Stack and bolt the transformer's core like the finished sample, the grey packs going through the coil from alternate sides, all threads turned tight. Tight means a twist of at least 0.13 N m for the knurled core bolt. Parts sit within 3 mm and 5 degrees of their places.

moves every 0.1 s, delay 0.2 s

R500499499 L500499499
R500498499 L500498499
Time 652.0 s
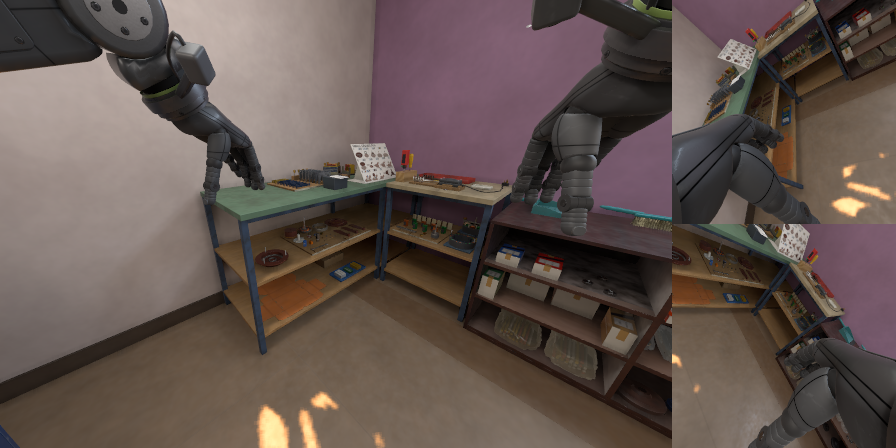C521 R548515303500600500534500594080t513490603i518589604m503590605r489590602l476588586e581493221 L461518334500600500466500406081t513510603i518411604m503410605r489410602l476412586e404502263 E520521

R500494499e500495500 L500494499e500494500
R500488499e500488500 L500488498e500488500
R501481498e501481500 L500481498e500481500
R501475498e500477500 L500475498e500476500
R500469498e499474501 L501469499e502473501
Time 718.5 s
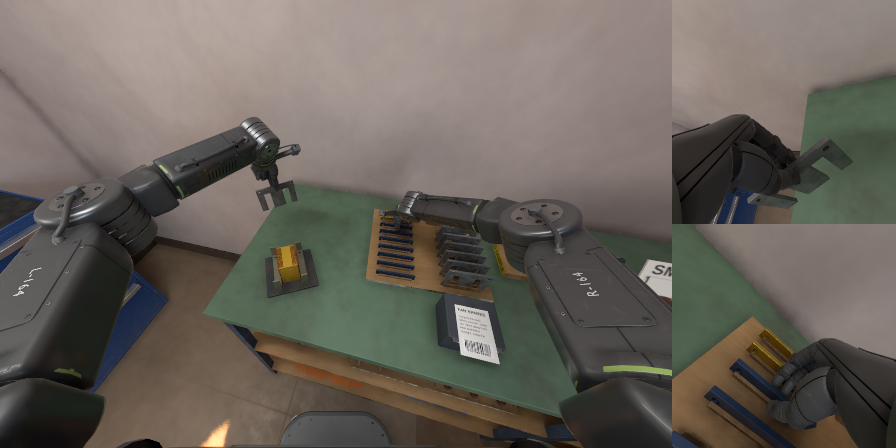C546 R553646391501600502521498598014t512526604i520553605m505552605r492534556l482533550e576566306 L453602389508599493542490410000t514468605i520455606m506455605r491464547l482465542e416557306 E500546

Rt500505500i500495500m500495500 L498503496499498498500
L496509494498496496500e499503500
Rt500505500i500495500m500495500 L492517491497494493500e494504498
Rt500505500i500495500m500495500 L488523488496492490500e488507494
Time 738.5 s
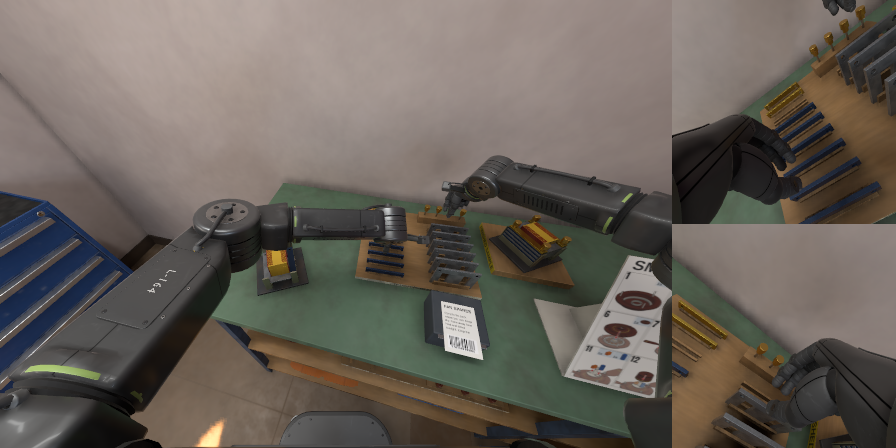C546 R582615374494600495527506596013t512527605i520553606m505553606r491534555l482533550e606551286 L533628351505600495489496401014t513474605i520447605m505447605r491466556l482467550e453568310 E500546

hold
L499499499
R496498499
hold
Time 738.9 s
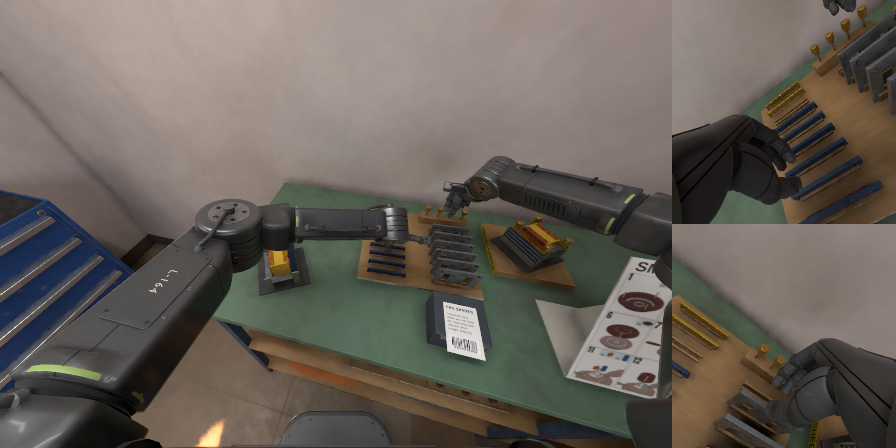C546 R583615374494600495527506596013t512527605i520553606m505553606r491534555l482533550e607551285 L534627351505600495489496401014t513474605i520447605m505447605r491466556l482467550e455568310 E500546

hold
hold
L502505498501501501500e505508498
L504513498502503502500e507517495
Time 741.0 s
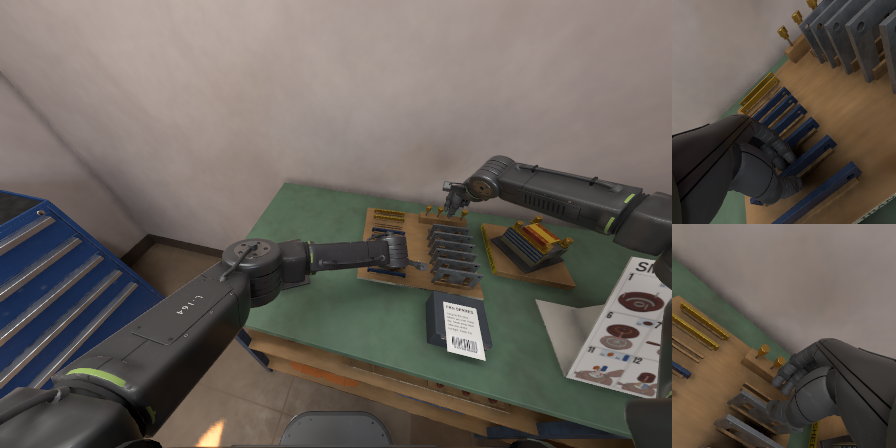C546 R583614374494600496527506596013t512527605i520553606m505553606r491534555l482533550e608551285 L538646351501600501479501402012t513473605i520449606m505448605r491466556l482467550e461585304 E500546

R518507498503496496500 Lt500499500i500504500m500506500
R514506498503497497500 Lt500498499i500503499m500501500
R509503498502498498500 Lt501491497i499506498m500502498r500500499
Lt501484494i498506497m500504496r500500497l500500498
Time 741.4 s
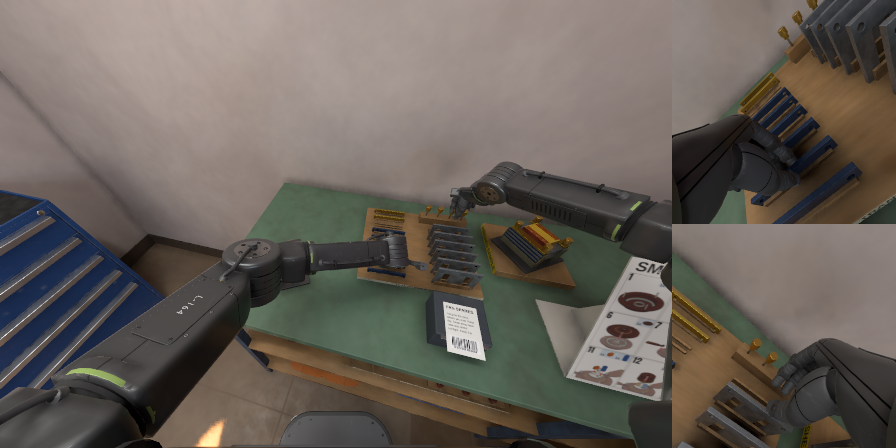C546 R589617374498600498522502597013t512527605i520553606m505553606r491534555l482533550e610553283 L538646351501600501479501402003t513469606i521454607m505454606r491466556l482467550e461585304 E500546

R500499499 Lt502481492i498508496m500506496
L499498498t502482493
L499493498r500500498l501500498
L499486498i498508496m499505498r500500498
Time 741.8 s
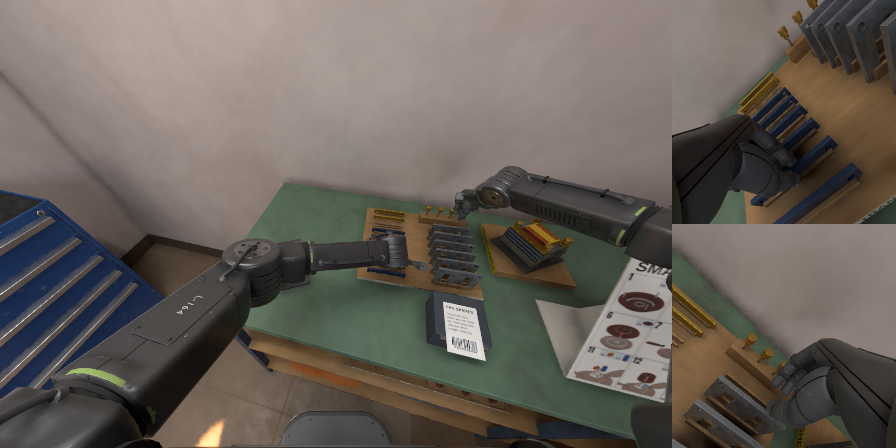C546 R591618374500600500521500598013t512527605i520553606m505553606r491534555l482533550e611553282 L538646351501600501479501402001t513468605i520455606m505455604r491466553l482467548e461585304 E500546

L499476498i497508496r500500498l501500498
L497469497500499500500
L487467492498494498500i498507497r500500498l500500498
L476469486495489496500e473484510
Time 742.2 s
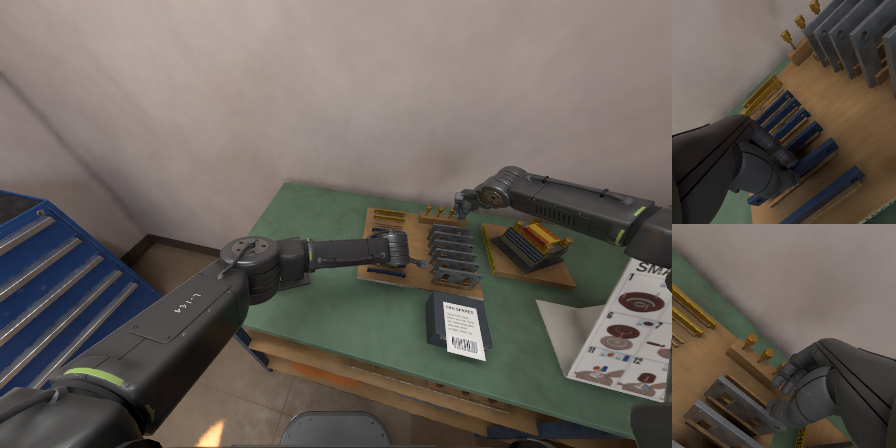C546 R591618374500600500521500598013t512527605i520553606m505553606r491534555l482533550e610553282 L538642350501600501479501402000t513468605i520456606m505454605r491466551l483467546e460583304 E500546

L464474480493484493500e463477513
L455479477492482493500t504483494i498506497m500507496r500499498l500499499e456469513
L449482476491480492500e452464511
L445484478491479492500e452459508
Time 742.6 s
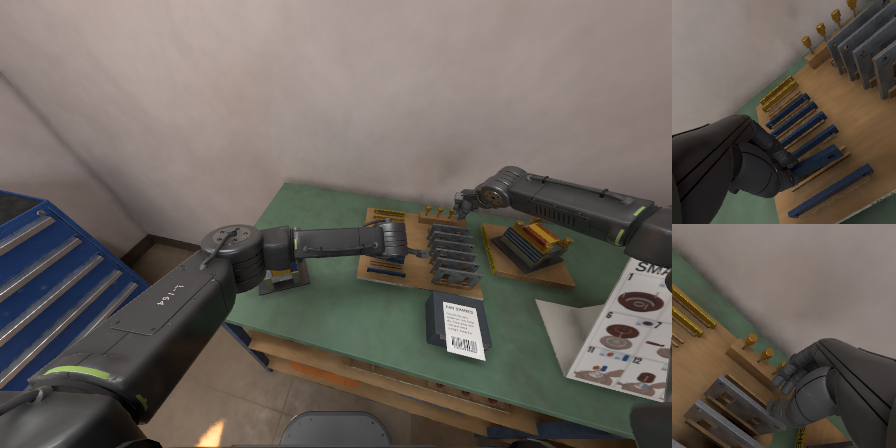C546 R591618374500600500521500598013t512527605i520553606m505553606r491534555l482533550e610553282 L532632347505600497489498401000t511468605i520457606m505453605r492467550l482467545e452578308 E500546

L442485479490479492500e451456504
L440485481490479492500t505482493i499505497r500499499l500499499e450455499
L437486483490479492500e449453494
L435486486490478492500e449452488
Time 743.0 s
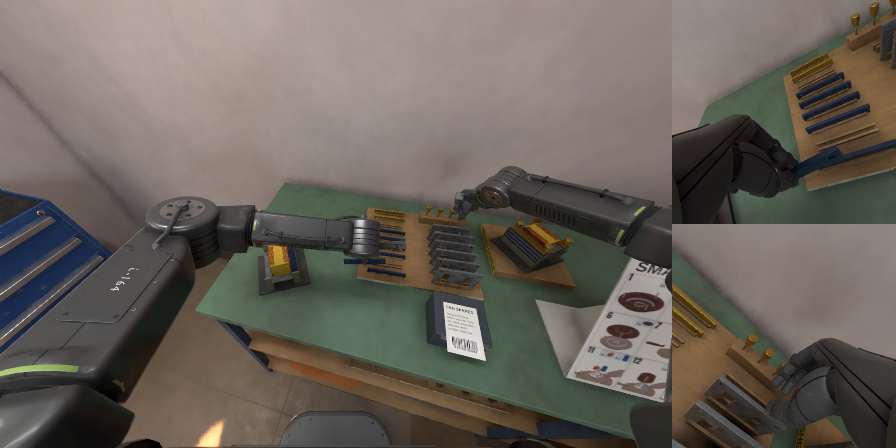C546 R591618374500600500521500598013t512527605i520553606m505553606r491534555l482533550e611553282 L515627339516598490512488401001t511469605i519457606m505454605r492466548l482466544e436566311 E500546

L433488488491478492500e446460482
L432489490491478492500e444474476
L431491492491479491500e439487469
L430492494491479491500
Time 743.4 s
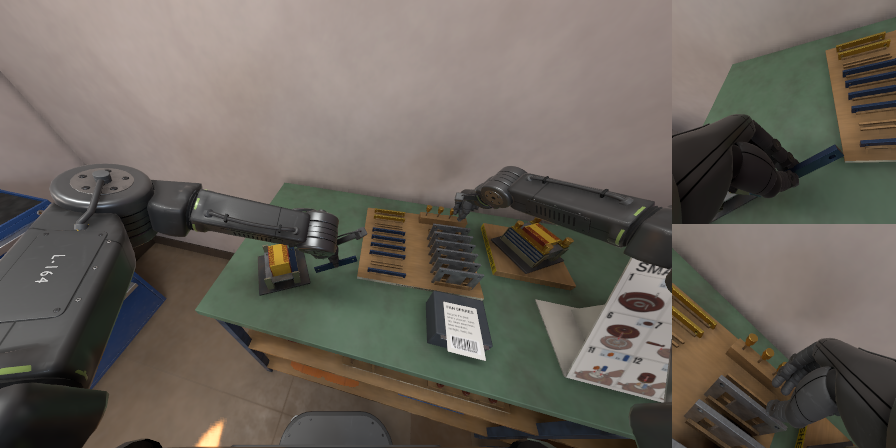C546 R591618374500600500521500598013t512527605i520553606m505553606r491534555l482533550e611553282 L495622335529595486533476409000t511469605i520457606m505454605r492465547l482465543e419550308 E500546

L430494496491479491500
L431496498491478492500
L433498500491479492500
L436500502491479492500
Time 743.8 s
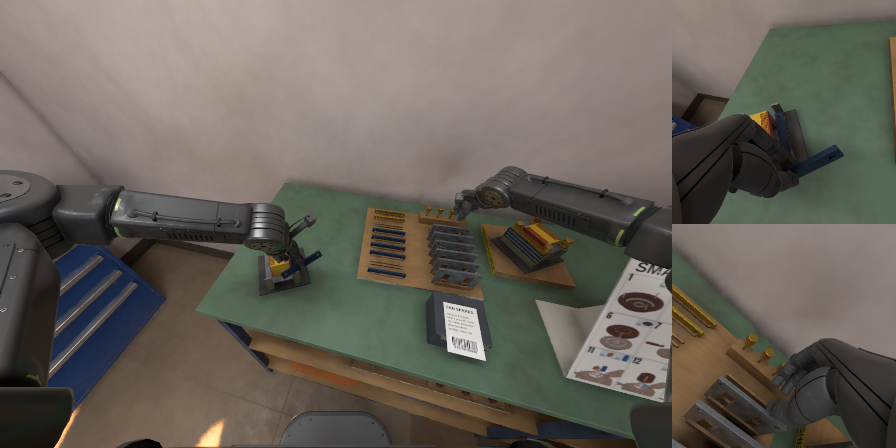C546 R592618374500600500521500598013t512527605i520553606m505553606r491534555l482533550e611554282 L472619333542590485551463422000t511469605i520457606m505454605r492465547l482465543e398548296 E500546

L439502503492479492500
L443505505492478492500t506482493i499505497r500499499
L449508506492479492500
L454510507491479493500
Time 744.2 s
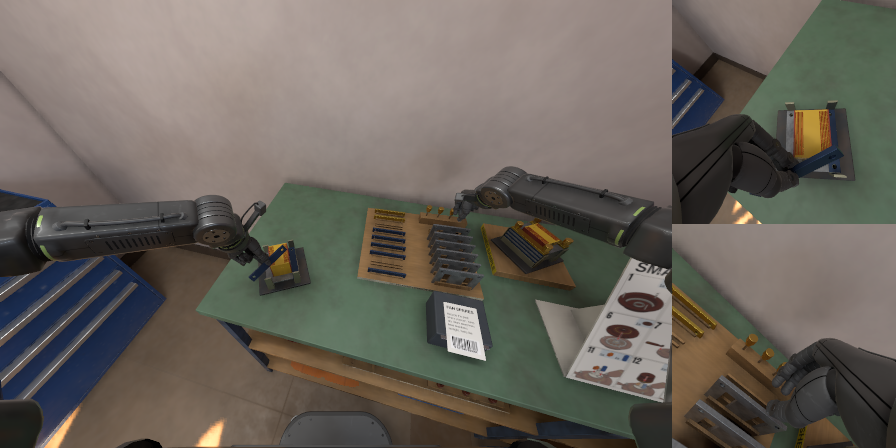C546 R592618374500600500521500598013t512527605i520553606m505553606r491534555l482533550e611554282 L451619334554583488564450441000t511469605i520457606m505454605r492465547l482465543e383550282 E500546

L462513508491479494500
L469516509491478494500
L479519509491478494500
L487522508491478495500
